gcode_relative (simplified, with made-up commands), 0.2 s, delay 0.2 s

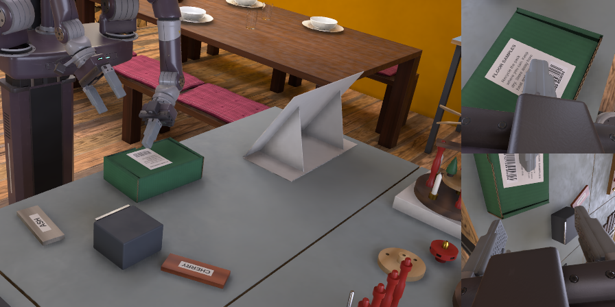R 409 -83 220, 70 14 -70, 69 14 71, 85. L 494 -14 111, 43 -71 -56, -90 -35 -25, 0. Base. Camera 1636 -946 845, -59 67 -45, 70 70 12

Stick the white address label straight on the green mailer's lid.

T2 G91 G1 X-1.2 Y-0.3 Z-12.1
